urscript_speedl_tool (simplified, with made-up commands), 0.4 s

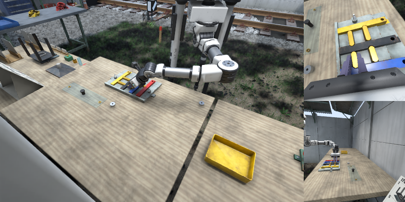R -133 579 737, -57 74 37, 54 0 84, 17. Base. Camera 615, 0 70 72, 100 0 0

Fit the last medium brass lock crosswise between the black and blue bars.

speedl(in_tool([-0.001, -0.001, 0.001, 0.00, 0.00, 0.00]), a=5)
rq_move(180)
set_base([0.000, 0.000, 0.000])
